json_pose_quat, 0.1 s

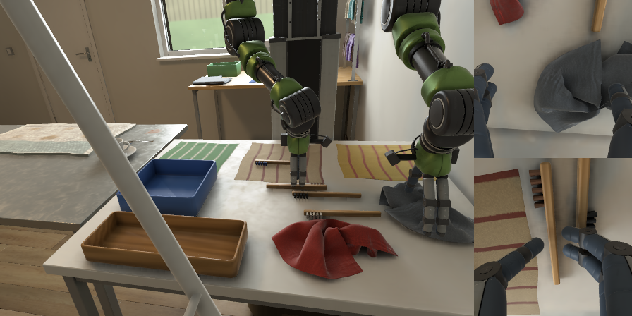R 345 -12 35, 0 0 -100, 100 4 0, 21, tips 0 -19 145, 12 18 146, -12 18 146. L 512 243 70, 0 0 -100, -100 0 0, 126, tips 0 75 145, 12 -74 147, -12 -74 147. Base. Camera 1095 -6 451, -88 -21 -42, -19 98 -7
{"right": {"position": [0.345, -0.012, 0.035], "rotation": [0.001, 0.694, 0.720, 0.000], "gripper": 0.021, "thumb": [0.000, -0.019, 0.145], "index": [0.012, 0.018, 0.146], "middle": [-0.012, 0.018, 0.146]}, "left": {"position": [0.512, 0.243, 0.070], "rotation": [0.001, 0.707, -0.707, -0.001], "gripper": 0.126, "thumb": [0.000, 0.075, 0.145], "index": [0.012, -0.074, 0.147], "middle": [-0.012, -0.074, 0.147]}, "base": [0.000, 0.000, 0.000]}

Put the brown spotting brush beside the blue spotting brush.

{"right": {"position": [0.344, -0.012, 0.027], "gripper": 0.014, "thumb": [0.000, -0.014, 0.144], "index": [0.012, 0.014, 0.145], "middle": [-0.012, 0.014, 0.145]}}
